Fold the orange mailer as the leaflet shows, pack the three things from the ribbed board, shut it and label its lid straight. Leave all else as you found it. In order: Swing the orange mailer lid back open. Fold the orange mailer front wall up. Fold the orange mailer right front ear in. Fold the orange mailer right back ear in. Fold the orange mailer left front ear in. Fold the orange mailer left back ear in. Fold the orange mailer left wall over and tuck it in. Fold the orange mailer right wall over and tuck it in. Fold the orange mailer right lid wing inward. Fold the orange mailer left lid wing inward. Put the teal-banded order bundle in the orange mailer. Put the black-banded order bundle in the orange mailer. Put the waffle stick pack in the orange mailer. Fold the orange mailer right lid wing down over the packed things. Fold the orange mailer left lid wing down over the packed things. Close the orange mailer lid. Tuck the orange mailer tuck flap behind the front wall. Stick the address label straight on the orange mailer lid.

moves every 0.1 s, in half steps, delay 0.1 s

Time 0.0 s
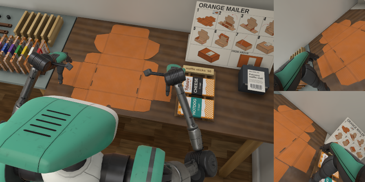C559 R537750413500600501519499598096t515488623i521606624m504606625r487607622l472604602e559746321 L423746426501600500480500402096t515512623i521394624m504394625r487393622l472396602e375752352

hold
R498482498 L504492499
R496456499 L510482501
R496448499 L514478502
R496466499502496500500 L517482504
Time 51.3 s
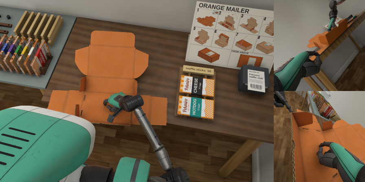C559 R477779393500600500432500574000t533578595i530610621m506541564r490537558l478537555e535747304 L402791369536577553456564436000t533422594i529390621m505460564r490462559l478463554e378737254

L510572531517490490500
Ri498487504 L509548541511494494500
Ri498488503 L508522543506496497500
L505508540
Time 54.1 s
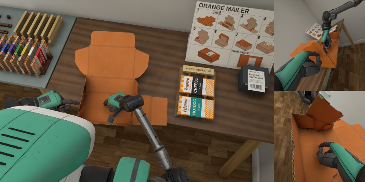C559 R477778393499600500432500573000t533578595i529609622m506541564r490537558l478537555e535747304 L424762386529594517418534453000t533422594i528390622m505460564r490462559l478463554e332725307

Ri498493502 L475504507501508496500
L451510512503516492500e484478488
L437514514505518491500e495494478
L435518511505518489500e511518472
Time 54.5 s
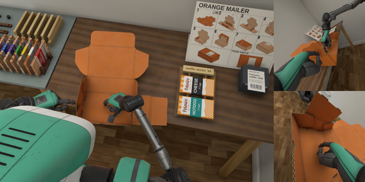C559 R477778393499600500432499573000t533578595i528609621m506541564r490537558l478537555e535747304 L418763388534592517417538460000t533422594i530387620m505460564r490462559l478463554e330723305

L432530505505518489500
Ri499493502 L431544499504516487500i500501500
L440548488505514489500i499503501
R504508497 L452542476503516492500
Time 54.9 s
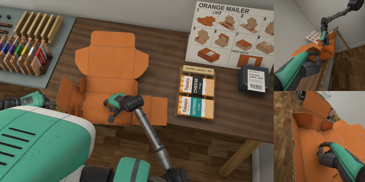C559 R477779393499600500432500573000t533578595i529610621m506541564r490537558l478537555e535747304 L404769388545588516417547471000t533422594i530388620m505460564r490462559l478463554e335729298

R504476497 L470514454500524500500
R504438499495500495500 L484480438497530506500
R509418505500496502500i500499501 L499452460497530510500
R517424506501490510500i501505499 L506440497498526512500e470460546
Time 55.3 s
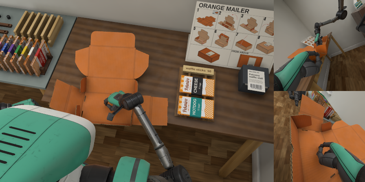C559 R478771393501600499432502573000t533578595i527603623m506541564r490537558l478537555e536745307 L398769378547588508413547486000t533422594i529390621m505460564r490462559l478463554e333726295

R528438513504484518500i501506498 L513430524498522512500e469456571
R535448518505480526500 L518428532498518512500
R537464519504478532500 L523438533498514514500
R537476521502480532500 L526454533500510514500
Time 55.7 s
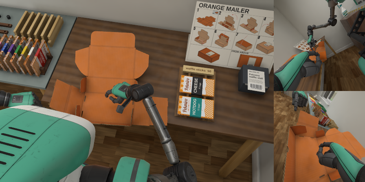C559 R483758395487599501424489564000t533578595i528609621m506541564r490537558l478537555e540742308 L401756382539592501408539499000t533422594i529390621m505460564r490462559l478463554e328718310

R532490530498486533500 L535472534500502514500
R529498541494490533500 L543486535500494514500
R527504553490492534500 L557494537500486516500
R528506561488492534500 L572498539500480516500
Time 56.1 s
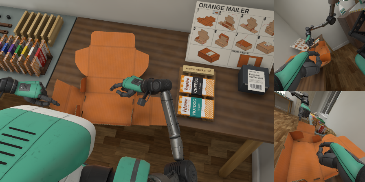C559 R489756402464593497422471556000t533578595i528609621m506541564r490537558l478537555e538740314 L408751389528596500404528499000t533422594i529390621m505460564r490462559l478463554e328712323

R524506563488494532500 L584498538500478516500
R522506560487498528500 L589500535500476516500
R516506546488500520500 L584502527500474514500
R510504531492500513500 L577506516498474512500
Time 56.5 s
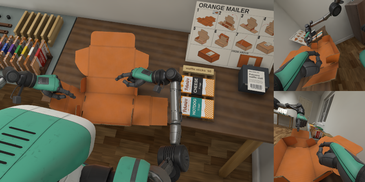C559 R493756414444582488428459556000t533578595i528609621m506541564r490537558l478537555e532734328 L424751397515599502403515483000t533422594i529390621m505460564r490462559l478463554e337719335

R506502515 L569512503498474512500
L564522496498472512500
L559538490497470510500
L559550488497470508500
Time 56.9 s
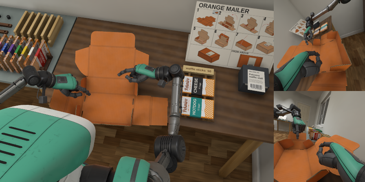C559 R494757417441579486430458557000t533578595i528609621m506541564r490537558l478537555e531732330 L437755397505600501407505464000t533422594i529390621m505460564r490462559l478463554e346726342

L553558489497472508500
L547562490497474508500
L535562491497480506500
L523556493499486504500
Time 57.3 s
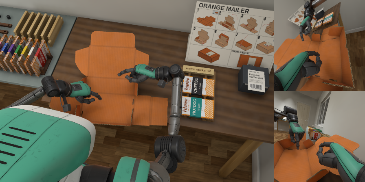C559 R494757417441580486430458557000t533578595i528609621m506541564r490537558l478537555e531732330 L447767395498600499415498447000t533422594i529390621m505460564r490462559l478463554e355734343

L512548496
L502542498500498500500
L500536500
L500532500
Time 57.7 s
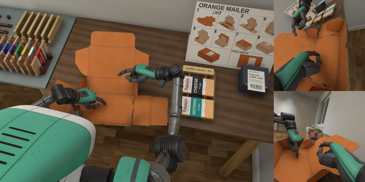C559 R494757417441580486429458557000t533578595i528609621m506541564r490537558l478537555e531732330 L449777395497600498418496443000t533422594i529390621m505460564r490462559l478463554e357737341

L500518498
hold
R500502502 L498514500i500502501
Li500503501
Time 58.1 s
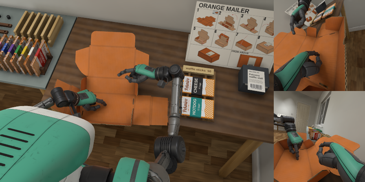C559 R494756417441580486429458557000t533578595i528609621m506541564r490537558l478537555e531732330 L449779395500600500418499443000t533422594i529388621m505460564r490462559l478463554e356738339

hold
hold
Li500503501
R501502504
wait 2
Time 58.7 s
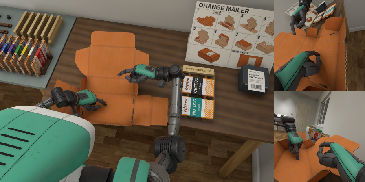C559 R494757417441580486429458557000t533578595i528609621m506541564r490537558l478537555e530732330 L450779395500600500418500443000t533422594i529389621m505460564r490462559l478463554e356738339

R502500502 Li500504502
hold
Rt501501500i500502499m500499501
Rt510506498i500510495m500497515r500498504l501500501
Rt518513494i499522487m499520552r499503534l500499517
Rt520519487i498526482m499576557r495542561l492520544 Li499504502
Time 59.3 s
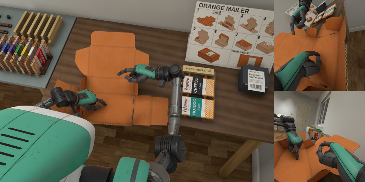C559 R494757417441580486429458557000t543583594i528621616m505538587r490534569l478536559e531732330 L450779395500600500418500443000t533422594i529389621m505460564r490462559l478463554e356738339

Rt514520480m499611520r493601538l482564542
Rt505514484i499509492m500585489r493602502l478583511 Li499505502
Rt498508490i500507493l488558490 Li500503501
Rt498503496m500510491l498525483 Li500504501
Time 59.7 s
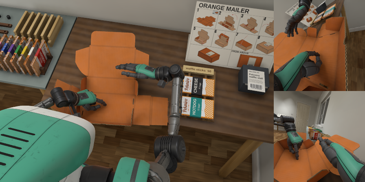C559 R494757417441580486429458557025t556603574i527641600m504646609r482640603l457614594e531732330 L450779395500600500418500443000t533422594i529390622m505460564r490462559l478463554e356738339

Rt499501500m500507493r500505494l503508492
R502514498499498504500l502505495
R503540494495496511500m500503497
R502558488494496515500l500501499 Li499505502
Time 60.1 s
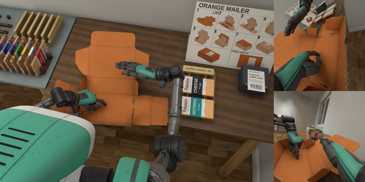C559 R494760416439577484430456557029t556604574i527644597m504653602r482645597l460622586e530731331 L450779395500600500418500443000t533422594i529389621m505460564r490462559l478463554e356738339

R500558484496498513500t501499500
R497550476499500510500
R494540469501502508500t500500501 L498514498
R497526460503498506500
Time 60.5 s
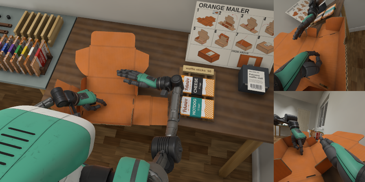C559 R493770411433572483434451557030t556603574i527644597m504653602r482645597l460623585e528735328 L450779395500600500418500443000t533422594i529390621m505460564r490462559l478463554e356738339

R504506455506488501500
R510492452508480499500 Li500505502
R509490446508474497500
R509498442508474497500
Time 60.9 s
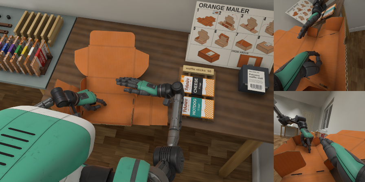C559 R495770401435573479427449546030t556604575i527644597m504653602r482645597l460623585e530739322 L450779395500600500418500443000t533422594i529390621m505460564r490462559l478463554e356738339

R509504442506476497500
R505510449504480497500 Li499505501
R505514461501484496500
R505520475501488492500
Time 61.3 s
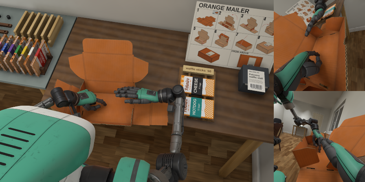C559 R496772390441576473420449532030t556604575i527644597m504653602r482645597l460623585e533742317 L450779395500600500418500443000t533422594i529390621m505460564r490462559l478463554e356738339

R504524487498490488500 Li500506502
R505522495496494488500 Li500507502
R504518499
Li500508503
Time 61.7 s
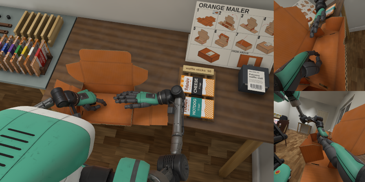C559 R497774388447581472415454528030t556604575i527644597m504653602r482645597l462624583e534741317 L450779395500600500418500443000t533422594i529389620m505460564r490462559l478463554e357738339

R500512502494500499500l498498503 Li500506503
Rl497497503 Li500507503
Rl497497503
Rl497497503 Li500508503
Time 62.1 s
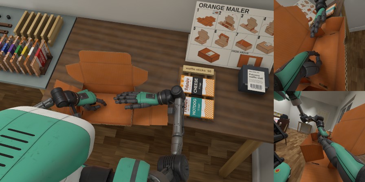C559 R497775388448581473415454527030t556604575i527644597m504653602r482645597l462623585e534741316 L450779395500600500418500443000t533422594i529389621m505460564r490462559l478463554e357738339

Rl497498502 Le515516494
Rl496498502 Le531536476
Le545550460
Le555552455
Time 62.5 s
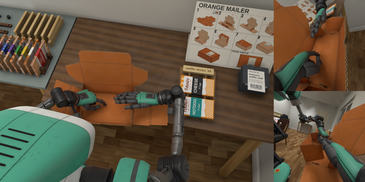C559 R497774388448581473415454527030t556604575i527644597m504653602r482645597l460623585e534741316 L450779395500600500418500443000t533422594i529390621m505460564r490462559l478463554e361744334

Rl497497502 Le562550452
L496514499495500509500e568548451
Li500508502e574542452
Le579536453
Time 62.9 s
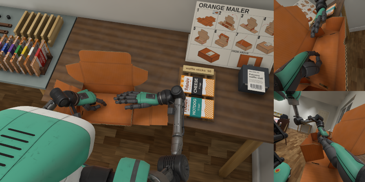C559 R497775388448581473415454527030t556604575i527644597m504653602r482645597l460622585e534742316 L450779395500600500418500443000t533422594i529389621m505460564r490462559l478463554e374753324

Rl498500501 L496516499e573526458
Li499509503e545514476
Rl498498503
Rl498497503 Li499511504
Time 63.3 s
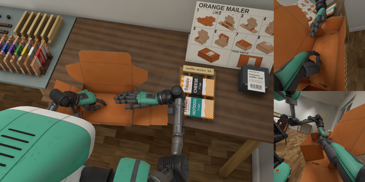C559 R497774388448581473415454527030t556604575i527644597m504653602r482645597l460624584e534741316 L450779395500600500418500443000t533422594i529388620m505460564r490462559l478463554e383757317

hold
Rl499497503
Rl498498502 L498500500495500509500i499512504e494496519
L498468500492500513500e486488544
Rl498499501 L500442498493500511500i499511503e490486548
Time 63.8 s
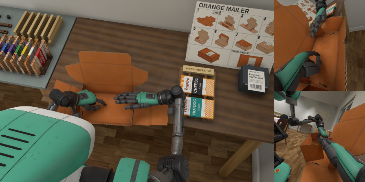C559 R497774388448581473415454527030t556604575i527644597m504653602r482645597l460622586e534742316 L450778394498600499418498443000t533422594i529392622m505460564r490462559l478463554e382756321

L507434491500500500500i499500500
L515444476507500489500i500492498
L525454460514500482500i501491497
L532468449517500478500
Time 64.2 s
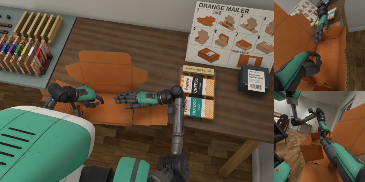C559 R497774388448581473415454527030t556604575i527644597m504653602r482645597l460623585e534741316 L451765391501600501418501442000t533422594i528394623m505460564r490462559l478463554e381756320

L535482443517498476500
Rl498498501 L536496437517498476500
L541508428515498478500
L544520420516498480500
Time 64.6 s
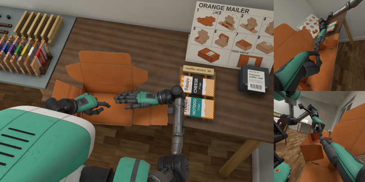C559 R497775388448581473415454527030t556604575i527644597m504653602r482645597l460622585e534741316 L459762378518597514421522443000t533422594i529390621m505460564r490462559l478463554e377757303

Rl498498502 L547526413516496482500
L546530417514494484500
L544530432509492489500
L538544453503488496500e512482438
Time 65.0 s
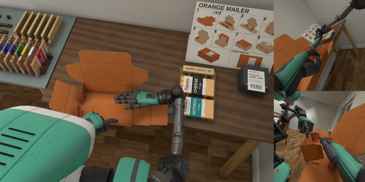C559 R497775388448581473415454527030t556604575i527644597m504653602r482645597l460622585e534741316 L469767361529593524427538443000t533422594i529390621m505460564r490462559l478463554e376753281

Rl499498503 L531568474498482502500e516492470
L522564495495480507500e514504502
Rl498499502 L513526521495488505500e509516537
Rl498499501 L507488541495496505500e499522569
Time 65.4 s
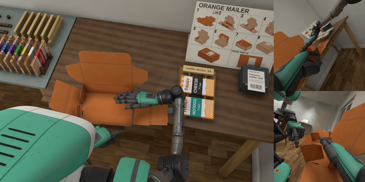C559 R497774388448581473415454527030t556604575i527644597m504653602r482645597l461622586e534741316 L474778357524593526434536434000t533422594i529390621m505460564r490462559l478463554e379753280

R498512502l498499500 L503476556e502522580
R501516504496498499500 L503478552496500503500e510516563
R503520508509494495500 L502488530
R505524509519494493500l497500499 Li499499500
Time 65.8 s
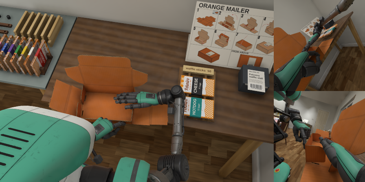C559 R498775389449582475415454525030t556604575i527644597m504653602r482645597l461621587e534741317 L475774366522595524433533433000t533422594i530392622m505460564r490462559l478463554e380757292

R503528510524496495500
R501526510522500497500l498501498 Li499497499
R499524510516500498500l499502497 Li499496499
R499522508510500499500 L496502499498502502500
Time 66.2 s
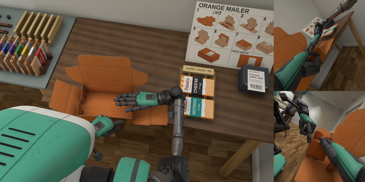C559 R498778392452587491413454514029t555604574i527644597m504653602r482645597l459620588e534742315 L475774367522595524433532433000t533422594i529391622m505460564r490462559l478463554e380757292

Rt501499501l499502496 L489506489497510504500
Rl499502496 L481510480493518507500e471496510
Rt503498502l500502496 L473512477489524508500i500501500e460494517
Rt504497503l500502495 L463512481489526509500i500502500
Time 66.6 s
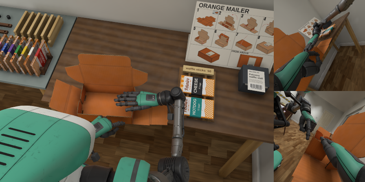C559 R499779393452588494412453511028t553606573i527644597m504653602r482645597l459622587e534742315 L472775363521596519427528438000t533422594i528389621m505460564r490462559l478463554e375756294

Rt504497503l500503494 L450510488493524509500
Rl499503494 L435508496493520507500
Rl499503494 L418508503493518507500
Rt504496503l500501497 L406508504495516505500
